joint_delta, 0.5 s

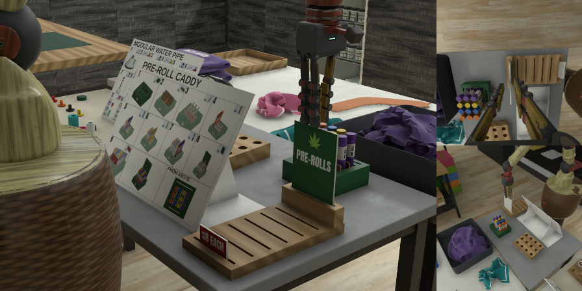R joints 5 15 28 91 0 46 -108, 602 -46 235, 0 0 -100, -97 -23 0, 24. Torso joints 330. Base. Camera -61 -1024 598, 39 85 -35, 91 -42 0

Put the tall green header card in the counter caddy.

R500516469522499493500500
